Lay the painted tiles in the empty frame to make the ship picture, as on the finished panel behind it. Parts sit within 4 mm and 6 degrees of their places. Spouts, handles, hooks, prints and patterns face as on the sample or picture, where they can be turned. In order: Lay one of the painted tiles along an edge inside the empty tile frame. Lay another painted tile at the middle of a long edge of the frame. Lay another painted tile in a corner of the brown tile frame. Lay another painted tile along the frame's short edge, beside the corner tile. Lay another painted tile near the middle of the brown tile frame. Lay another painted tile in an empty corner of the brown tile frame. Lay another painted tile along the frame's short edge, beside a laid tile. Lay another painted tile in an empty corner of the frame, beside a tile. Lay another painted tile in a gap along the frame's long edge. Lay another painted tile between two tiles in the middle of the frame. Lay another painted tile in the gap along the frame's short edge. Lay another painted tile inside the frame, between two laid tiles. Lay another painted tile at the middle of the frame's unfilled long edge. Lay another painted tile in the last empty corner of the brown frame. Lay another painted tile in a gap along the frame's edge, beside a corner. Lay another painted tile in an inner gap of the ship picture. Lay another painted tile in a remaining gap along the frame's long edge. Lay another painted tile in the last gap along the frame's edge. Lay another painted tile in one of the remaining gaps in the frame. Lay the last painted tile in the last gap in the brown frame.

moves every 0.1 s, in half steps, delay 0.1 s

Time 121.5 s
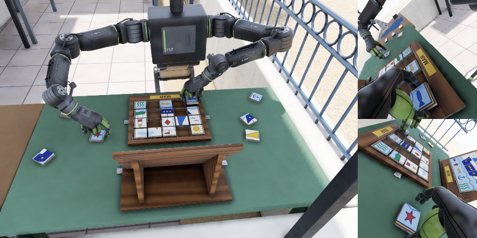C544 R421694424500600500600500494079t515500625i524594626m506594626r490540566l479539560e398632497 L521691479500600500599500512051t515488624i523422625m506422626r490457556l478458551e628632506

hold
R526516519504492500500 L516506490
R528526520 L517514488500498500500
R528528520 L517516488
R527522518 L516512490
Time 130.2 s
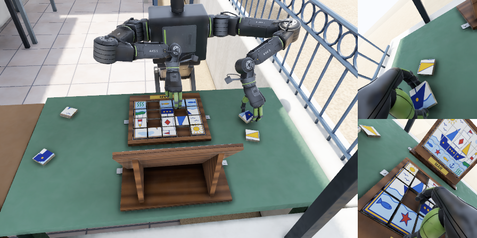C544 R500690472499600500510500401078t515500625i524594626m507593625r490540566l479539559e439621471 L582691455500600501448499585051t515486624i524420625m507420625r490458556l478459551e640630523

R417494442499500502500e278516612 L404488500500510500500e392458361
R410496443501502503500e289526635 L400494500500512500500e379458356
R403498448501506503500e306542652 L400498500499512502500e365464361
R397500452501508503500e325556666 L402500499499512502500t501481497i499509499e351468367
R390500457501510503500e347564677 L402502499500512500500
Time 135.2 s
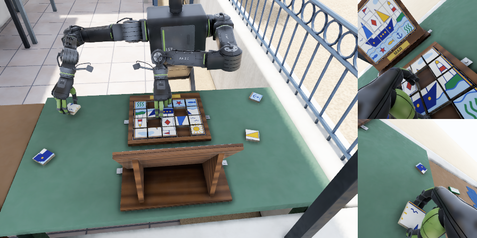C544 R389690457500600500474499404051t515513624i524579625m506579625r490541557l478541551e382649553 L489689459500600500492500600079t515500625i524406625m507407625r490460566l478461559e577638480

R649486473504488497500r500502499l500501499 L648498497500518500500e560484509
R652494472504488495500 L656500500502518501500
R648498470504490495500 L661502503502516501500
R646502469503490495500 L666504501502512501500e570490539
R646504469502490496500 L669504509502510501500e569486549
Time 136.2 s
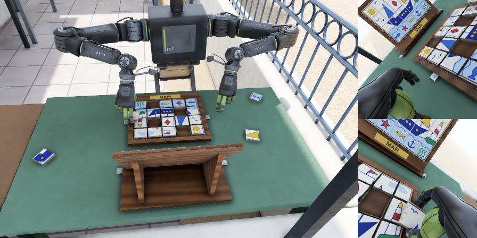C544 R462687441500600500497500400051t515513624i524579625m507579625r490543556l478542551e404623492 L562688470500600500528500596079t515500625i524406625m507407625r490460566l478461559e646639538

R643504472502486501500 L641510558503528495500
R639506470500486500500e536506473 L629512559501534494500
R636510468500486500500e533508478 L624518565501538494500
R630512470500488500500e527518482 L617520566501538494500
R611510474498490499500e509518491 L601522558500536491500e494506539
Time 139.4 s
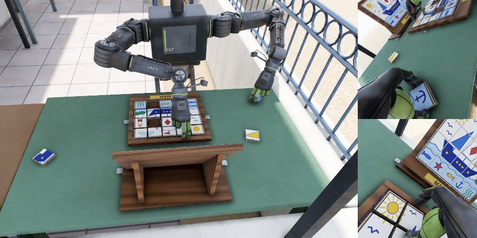C544 R512693431500600500511500401066t515506624i524587625m506587625r490540563l479539556e447626468 L604698495501600500552500585051t515487624i523421625m506421625r490460563l479461558e643641589

Rr500500502l500500502 Lt501480497i499512499m500512498r500500497
Rr500500502 Ll500500498
Lm500511498r500500497l500500498
Rt500494500i500506500m500506500r500500501l501500501 L510504498t501481498i500510499m499510498l500500498
R502496496i500507500m500507500 L508492497t501482498m499509498r500499497l500499498
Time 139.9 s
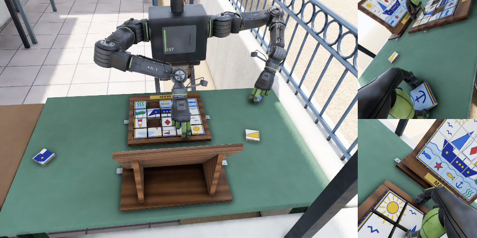C544 R511693431500600500511500401069t515505625i524589625m506589625r490541565l478539558e447626468 L604698495501600500552500585051t515487624i524422625m506422625r491460559l479460554e643641589

R496488494 L504478497t501483498i500509499l500499498
R478482489500504500500m500502500 L487468494495524491500t501484498i499508499m500508498l500499498
R454482484500506500500 L466466488497528492500t501485498m500507498r499499499
R425486477500510500500e358494549 L434472479497534492500i499507499m500507499r499499499l500499499
R400490469500514500500e345496562 L414482471495540493500t500486499l500499499
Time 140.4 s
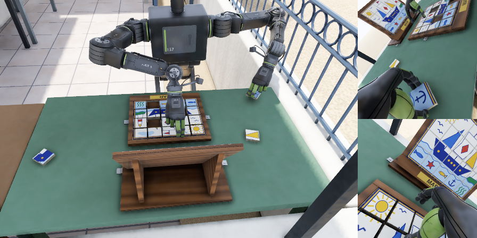C544 R501689429501600500507500400079t515500624i524594625m507594625r490541566l479540559e438623471 L595690493501600500558499581051t515488624i523422625m506422625r490458557l478459552e645641584

R386494464502514501500 L403492471495542493500t500485499r500499499
R383498465502514501500 L399498471496540494500i500508499
R382500467501516503500 L403500471495538496500
R382502467501516503500e368524587 L407502472495534496500t501483498m500508498r500499500
R383502465500514500500e381526589 L407502472495532496500
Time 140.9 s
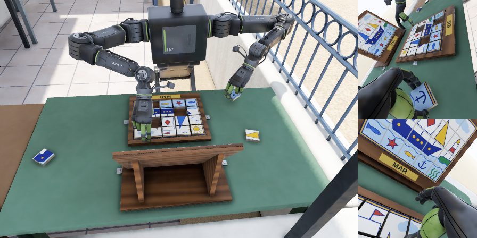C544 R468688420500600500492500400079t514500624i524594625m507594625r490541566l479540559e416624482 L566688485500600501573499568051t514488625i524422625m507422625r490458556l478458551e649640556

R382500465500514500500e393528588 L403504471496530498500
R381502466502516501500e406532583 L405504471498526499500t501484498m499507498e423476274
R384502468502516501500e420532577 L407502472500522500500e402474281
R386502469502514501500e433532570 L407500472499522502500t502485498i499507499e383478294
R385502471502514501500e443530561 L404502473499522502500e362478308
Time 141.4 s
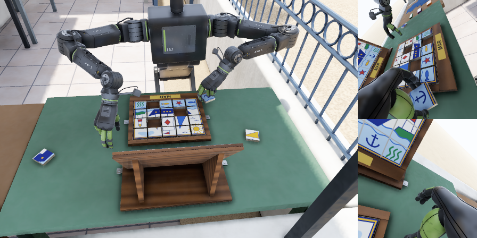C544 R435688411500600500479500402079t514500624i524594625m507594625r490541566l479540559e402626494 L533687479500600500587500549051t515488625i524422625m506422625r490457556l478458551e638638519

R387502472502516501500e455530551 L400502476501520503500e344478322
R390504471503514499500e466532537 L400502476499520502500
R390508471503514499500e477530524 L395502478499522502500t500483498i499508499
R389512472501516498500e486526515 L392504481499524502500
R394518475502518496500 L392508485499524502500m500508498
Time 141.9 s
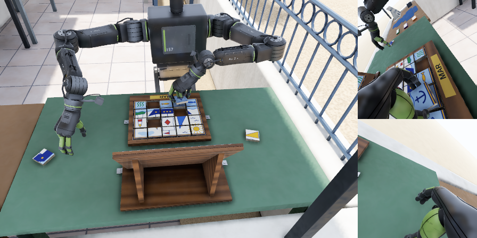C544 R402689402501600501465501406079t514500624i524594625m507594625r490541566l479540559e397629499 L501687474500600500596500528051t515488624i523422625m506422625r490457556l478458551e613637492

R407520477502516496500 L394510489499522502500t501483498
R433524483502514496500 L411510490499518502500
R459524489500512496500 L431510491499514502500
R495522496 L457510492499510502500
R526518502500502496500 L481508493
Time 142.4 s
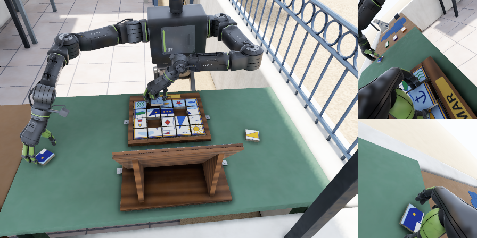C544 R375694396501600501455501411079t514500624i524594625m507594625r490541566l479540559e399632496 L477689473500600500599500512051t515488624i523422625m506422625r490457556l478458551e590640482

R548510506 L498506495499502502500
hold
hold
hold
R564520511 L509510504
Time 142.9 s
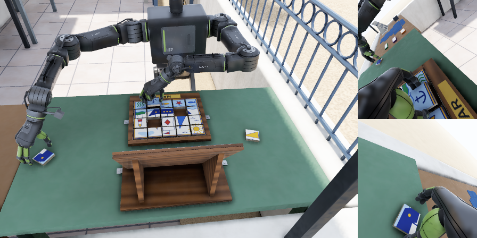C544 R374694395500600500455500411079t514500624i524594625m507594625r490541566l479540559e399632495 L475690472499600500599501512051t515488624i523422625m506422625r490457556l478458551e588641482

R563530513502500496500 L507516508
R560530514 L507518508
R556524512 L506514505
R555516511 L507510504
R553508510
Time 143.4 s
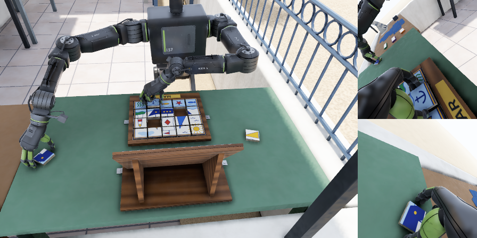C544 R375699396500600501455501411079t514500624i524594625m506594625r490541566l479540559e399634495 L475693473499600500599501512051t515488624i523422625m506422625r490457556l478458551e588642482

hold
hold
Rt501511500i500488500m500488500 L508504502501502498500t500492499i500504499m500504499
R555504511 Lt500499500i500501500m500501500
Rt500511500i500488500m500488500 Lt500502500i500498500m500498500
Rt500503500i500495500m500495500 Lt500504500i500496500m500496500
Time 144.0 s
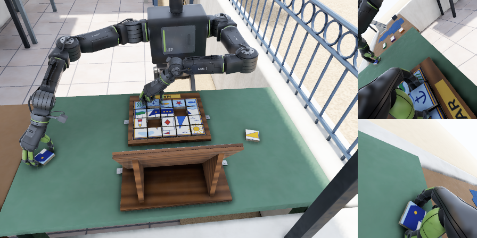C544 R375699396500600501455501411056t515510625i524582625m506582625r490541566l479540559e399634495 L475693473500600500599500511054t515490624i523421625m506421625r490457556l478458551e588642482

Rt500503500i500496500m500496500 Lt500506500i500491500m500491500r500501502l500501501
Ri500498500m500498500 Lt500504500i500493500m500493500r500500504l500500503
Rt500511499i499495500m500495499r500500498l500500499 Lt500501500r500501504l500501503
Rt501518498i499492499m500492498r500500497l500500497 Lr500503504l501502505
Rt501520497i499491499m500491498 Lr500502504l501502504
